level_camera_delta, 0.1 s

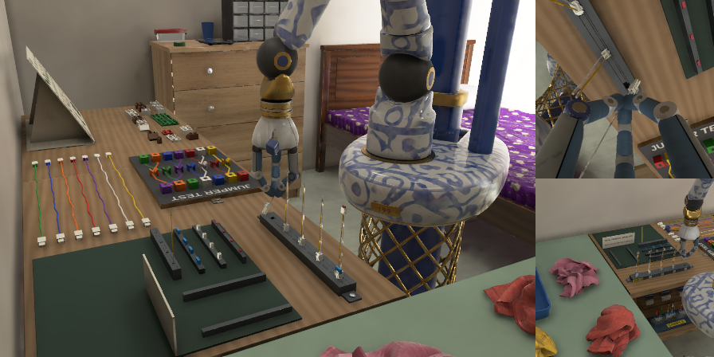R 16 354 869, 0 100 1, -83 -1 56, 0, tips 0 -8 146, 5 2 145, -7 4 146. Camera 430, 0 36 93, 100 -1 0

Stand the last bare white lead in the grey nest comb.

R499501499506500490500t500503499i500499500m502497498
